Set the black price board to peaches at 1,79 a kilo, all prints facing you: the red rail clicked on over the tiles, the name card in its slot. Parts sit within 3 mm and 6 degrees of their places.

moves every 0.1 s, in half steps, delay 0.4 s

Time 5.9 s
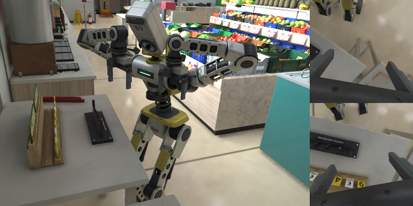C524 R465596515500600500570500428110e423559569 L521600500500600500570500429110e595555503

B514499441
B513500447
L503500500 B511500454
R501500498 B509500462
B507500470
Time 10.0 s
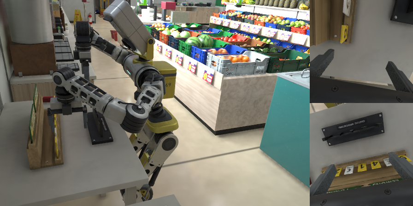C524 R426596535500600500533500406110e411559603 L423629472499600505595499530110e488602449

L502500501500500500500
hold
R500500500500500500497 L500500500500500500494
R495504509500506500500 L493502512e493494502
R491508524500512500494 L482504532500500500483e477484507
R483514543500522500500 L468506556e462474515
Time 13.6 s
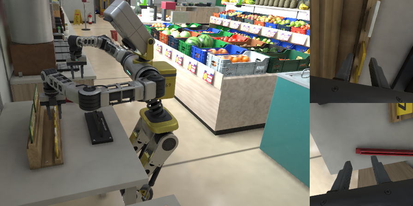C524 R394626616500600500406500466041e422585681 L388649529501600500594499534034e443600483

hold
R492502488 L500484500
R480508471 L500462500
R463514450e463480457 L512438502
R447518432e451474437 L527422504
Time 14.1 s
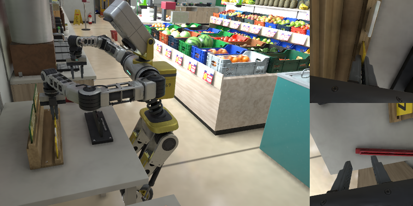C524 R394626616500600500406500466041e422585681 L388649529501600500594499534004e443600483

R439518420 L554426500
R438522417499500502500 L580446493500500500500e538456453
R440524415 L598468484e550462440
R440524418499500502494 L604480476
R452534436 L603486470
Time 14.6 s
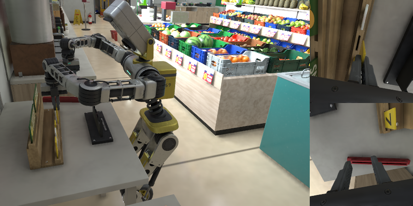C524 R384629604500600501406501466041e414581672 L392634530500600500594500534004e443594482

R472552462 L603486470
R488558486 L599490482
R497554497 L593498496
R498542499 L580504506
R500526500 L566508514
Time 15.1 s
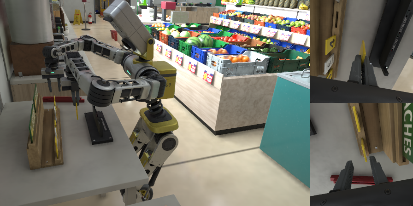C524 R370637584500600500406500466035e402580650 L419627524499600500594501534004e457587467

R500512500 L544506515
L525504510
L512502504
hold
L502500501
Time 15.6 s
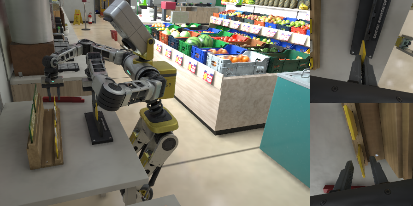C524 R369648583500600500406500466035e400586648 L441627524500600500594500534004e467587459

hold
hold
L501512498
L504530495
L501534493
L495524496
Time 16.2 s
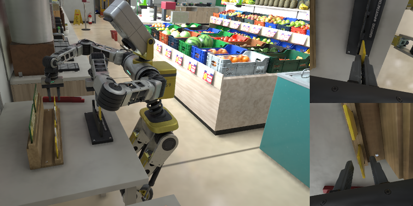C524 R369649583500600500406500466035e400586648 L443627525500600500594500534004e467587459

L494522498
L498526499e504510495
L500536500e505512494
L502546501
L502546501
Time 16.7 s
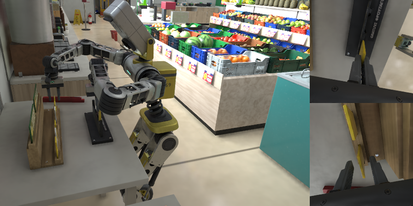C524 R369649583500600500406500466035e400586648 L443634524500600500594500534004e468590458

L500540500
L500528500
L502516501
L500508500
hold
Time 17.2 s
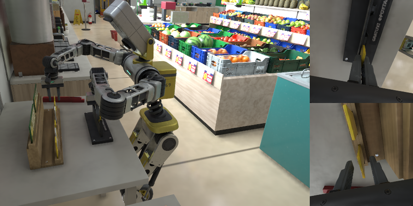C524 R369649583500600500406500466035e400586648 L443645524500600500594500534004e468595457

hold
R500500500500500500465 L500500500500500500534
hold
hold
hold
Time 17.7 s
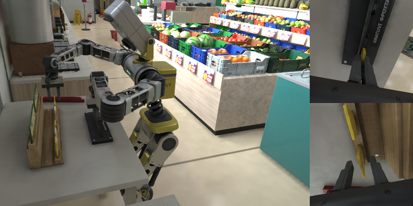C524 R369649583500600500406500466035e400586648 L443648524500600500594500534004e468597457

hold
R500486500 L500486500
R500464500 L500466500
R510442498 L495446491
R527426496e510460503 L485430477
R548430485 L468444456
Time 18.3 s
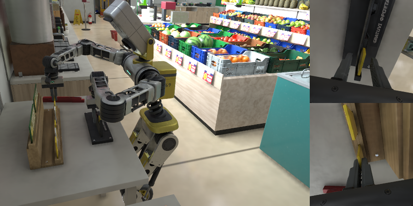C524 R369649583500600500406500466004e400586648 L443648524500600500594500534038e468597457

R569448471 L452476436
R579468453 L443498421
R577482436 L441502417
R575490429 L440502418
R573494428 L440504418
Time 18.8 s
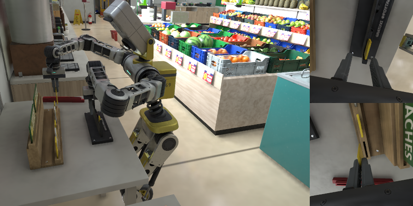C524 R374633581499600500406499466004e402578648 L439634519500600500594500534038e471591456

R573494428 L440504418e508498496
R573494428 L440504418
R573492428e506478425 L440506421
R573494428e510478424 L442512422499500502496
R575494429e514482422 L457526442
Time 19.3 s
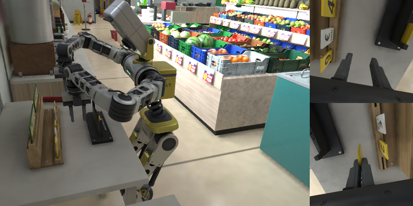C524 R395628565499600500406500466004e401573637 L423634497501600500594499534038e477594452

R575494432e519486423 L477546468
R576502451e519490438 L492554488
R573512476e514492460 L497550497
R565518499e509494479 L499538502
R554518510 L499524502
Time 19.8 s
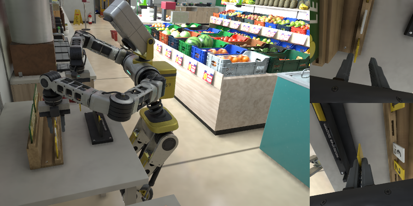C524 R416626545499600500406500466004e403568616 L409637477501600501594499534034e475594453

R538516513 L500512500
R522510508
R509504505
hold
hold
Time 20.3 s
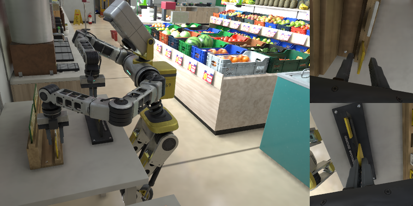C524 R434629539499600500406499466004e407565605 L407648476500600500594500534034e476599453

R500500500
R503502500
R503506500
R498512499
R494518498
R494524498
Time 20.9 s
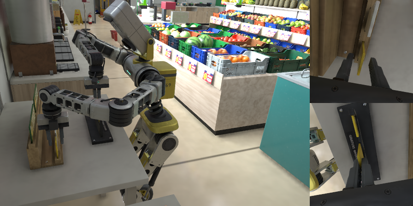C524 R437631540500600500406500466004e407565605 L407649476500600500594500534034e476599453

R498530499
R500540500
R502546501
R502544501
R503536500
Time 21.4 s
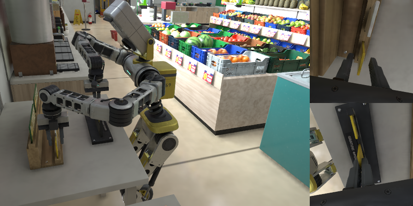C524 R437636540500600500406500466004e406567604 L407649476500600500594500534034e476599453

R500524500
R500514500
hold
hold
R500500500
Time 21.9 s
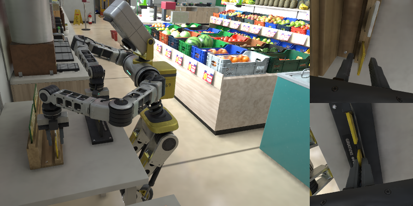C524 R437646540499600500406499466004e405572602 L407649476500600500594500534034e476599453

hold
R500500500500500500534
hold
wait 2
R500496500
R500476500
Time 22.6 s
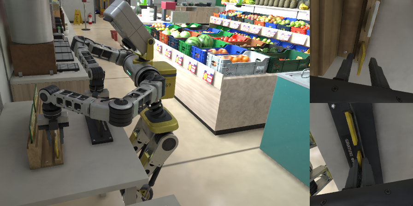C524 R437648540500600500406500466022e404573601 L407649476500600500594500534034e476599453

R496452502
R476436504
R454436506
R424460508
R403488512e486508543
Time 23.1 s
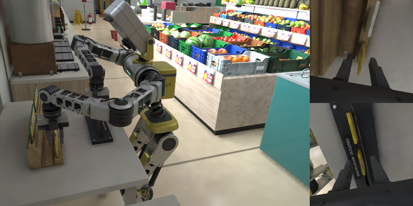C524 R437644540500600500406500466038e405572602 L407649476500600500594500534034e476599453

R395502513e486514537
R395504513e486518533
R393504514e488520524
R392504513e491520518
R395506513e491520511
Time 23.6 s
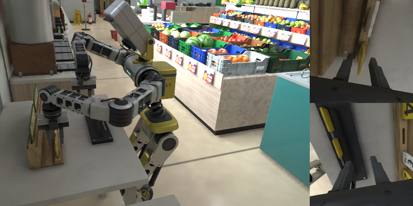C524 R419633543500600500406500466038e403570611 L407649476500600500594500534034e476599453

R400510512500500500497e493520502
R428530509
R461550504
R484556500
R496550499
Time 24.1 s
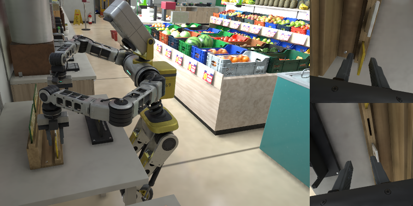C524 R390635546500600500406500466038e400575617 L407649476500600500594500534034e476599453

R501536498
R500520500
R500508500
hold
hold
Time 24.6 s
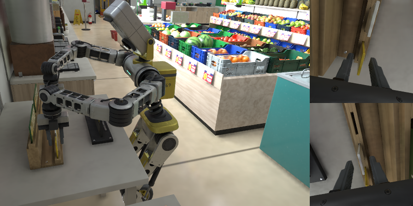C524 R382647547500600500406500466035e398582617 L407649476500600500594500534034e476599453

hold
R500500500500500500465
hold
hold
hold
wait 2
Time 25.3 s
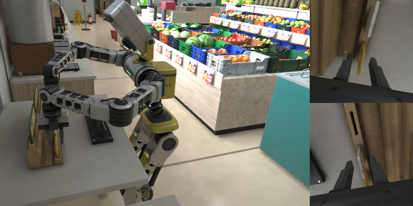C524 R382649547500600500406500466035e398584617 L407649476500600500594500534034e476599453

R500488500
R500468500
R507444503
R519426508
R539426516
R563442527
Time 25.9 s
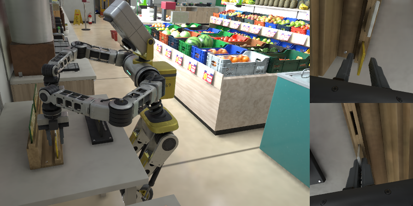C524 R382648547500600500406500466004e398583617 L407649476500600500594500534034e476599453

R581460537
R589474543e512468546
R590484544
R589488543
R584492539
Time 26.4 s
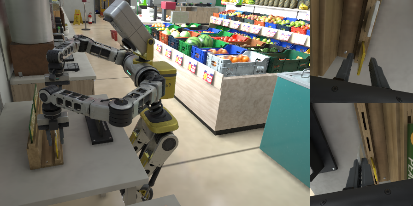C524 R390631551500600500406500466004e400574622 L407649476500600500594500534034e476599453

R579498533
R570504528
R555506521
R540506514e506488502
R525504507
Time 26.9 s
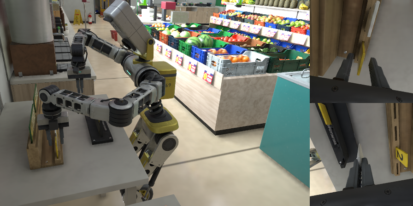C524 R414626562499600500406499466004e403568633 L407649476500600500594500534034e476599453

R513502503
hold
hold
hold
R499518504
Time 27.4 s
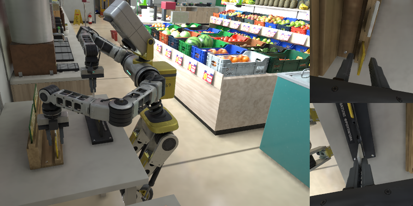C524 R427627567500600500406500466004e404565635 L407649476500600500594500534034e476599453

R498534506
R495532503
R493524499
R496524499
R498528499
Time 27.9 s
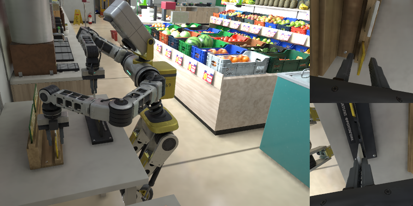C524 R428630568500600500406500466004e404566635 L407649476500600500594500534034e476599453

R500538500
R500546500
R500546500
R500538500
R500524500
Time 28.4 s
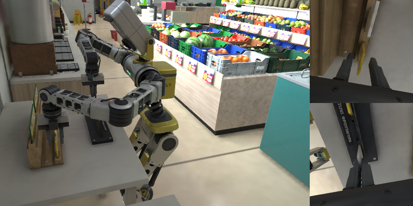C524 R427638568500600500406500466004e402570635 L407649476500600500594500534034e476599453

R500512500
R500506500
hold
hold
R500502500500502500534 L500500500500500500466
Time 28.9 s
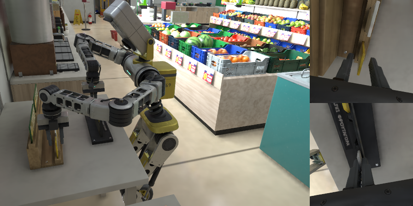C524 R427648568500600500406500466004e400575632 L407649476500600500594500534034e476599453

hold
R500502500500500500500
hold
hold
hold
R500486500 L500488500
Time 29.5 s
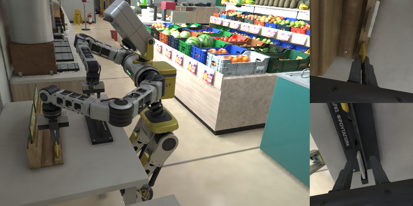C524 R427648568500600500406500467038e400575632 L407649476500600500594500534004e476599453

R500464500e509476508 L500466500
R492446507500494500500 L507442508
R479438519500486500500 L515424520
R462456534500478500500 L526428541
R450492547500470500500 L534446569
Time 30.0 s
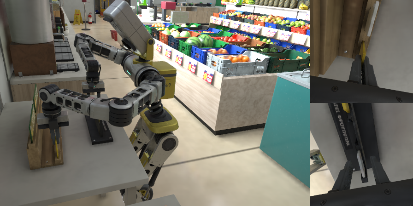C524 R427646568500600500406500466038e400575633 L407647475500600500594500534004e476599453

R442516553500464500503 L529468588
R439524554500462500500 L518482599
R439524554502464501500e514530560 L511490604
R439522554502464501500e517524555 L511494604
R440520552502462501500e519526553 L511494604
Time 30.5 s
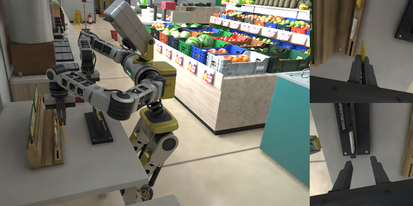C524 R418637576500600499414500449040e403573645 L414630487499600500594501534004e476593453

R439522554500462500500e521526548 L510492606
R439522554500462500503 L508492604
R439522554502464501500 L508494604e444478557
R440522552502464501500 L510494603
R440520552500462500500 L512494602
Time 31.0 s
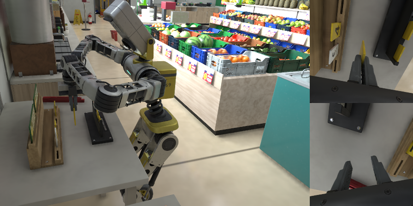C524 R401643591500600500437500422041e407581661 L417628515500600499594500534004e464590461

R439522554500462500500 L523500590
R440522555499462502500 L539510570
R442522553500462503500 L549516547
R440520552502464501500e505504507 L550518530
R445518546502466501500 L540516517
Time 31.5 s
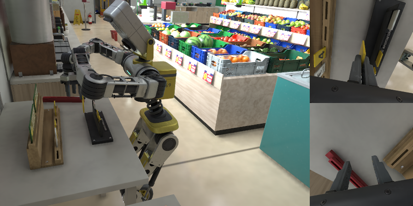C524 R384649606501600500468500405044e412588671 L420626544500600499594500534004e448585477

R456514536500472500500 L525512507
R471512526500482500503 L513506503
R483506515500490503500
R492502507502494501500
R497500503500498500500
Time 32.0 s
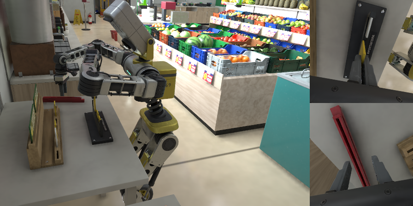C524 R369654619500600500501500400044e415591675 L432630554500600500594500534004e444584483

hold
R500500500
hold
hold
hold
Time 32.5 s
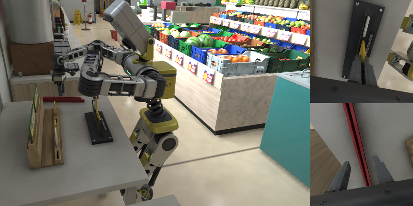C524 R366656623500600500508500400047e414592675 L433631554500600500594500534004e444585483

L499504502
L499508502
L497514500
L496518499
L497524497
L498530499
L500540500
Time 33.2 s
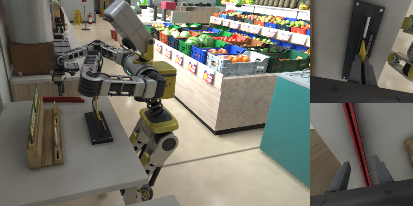C524 R366656622500600500508500400047e415592675 L432632554500600500594500534004e444585483

L500546500
L500544500
L502538501
L500524500
L500512500
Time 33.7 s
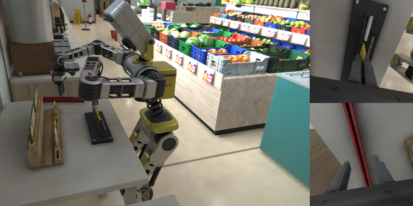C524 R366656622500600500508500400047e415592675 L432640554500600500594500534004e443589483

hold
L500502500
hold
hold
L500500500500500500534
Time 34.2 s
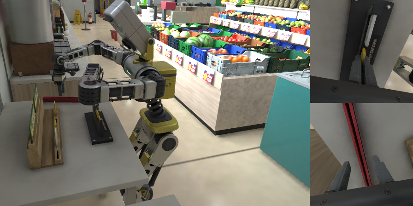C524 R366656622500600500508500400047e415592675 L432648554500600500594500534004e443594483

hold
hold
hold
R500504500500500500493 L500496500
R500520500 L500478500
R502540501 L501456498
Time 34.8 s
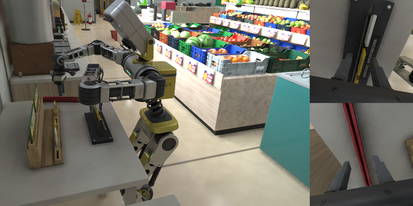C524 R366656622500600500508500400047e415592675 L432648554500600500594500534038e443594483

R500548503 L503436484
R500546500 L506430464
R498532499 L511452435
R500518500 L516480410
R501508498 L519492400
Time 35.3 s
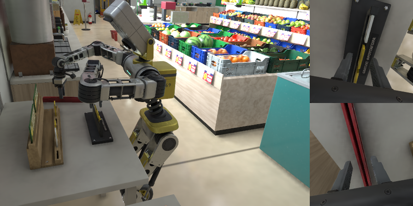C524 R366662623500600500508500400040e414593675 L432641553500600500594500534038e443591483

L519494400
L518496401
L518496401e592508440
L518494401e595504448
L518494401
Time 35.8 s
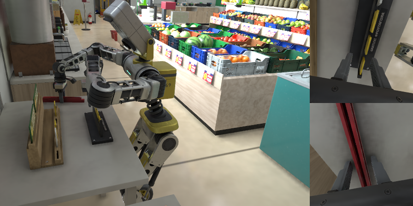C524 R366668623500600500508500400040e413596674 L436632532500600500594500534038e457588467

L516494400
L516494400
L516494400
L518496401
L518496401
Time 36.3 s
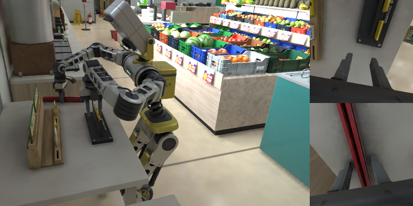C524 R366668623500600500508500400040e413595674 L441630505500600500594500534038e482591451

L518494404
L514494422
L510496443
L505498465
L502500481
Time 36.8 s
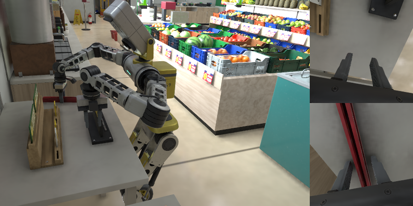C524 R366668623500600500508500400040e413596674 L446629477500600500594500534038e506595446

L501500493
hold
hold
R500500500500500500460
hold
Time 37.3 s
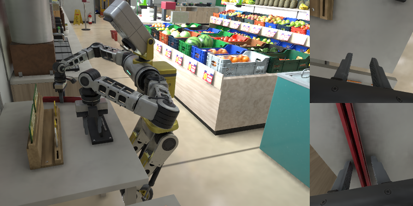C524 R366668623500600500508500400040e413596674 L448628466500600500594500534038e514596447

hold
hold
R500488500
R500466500
R500436500
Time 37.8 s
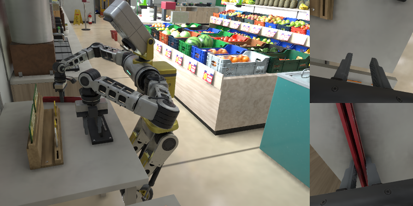C524 R366668623500600500508500400020e413595674 L448628466500600500594500534038e514596447

R500412500
R504400495501502498500e506468502
R513398487503506500500e503464497
R527412470506514499500e498466490
R545436451507526498500e488468477
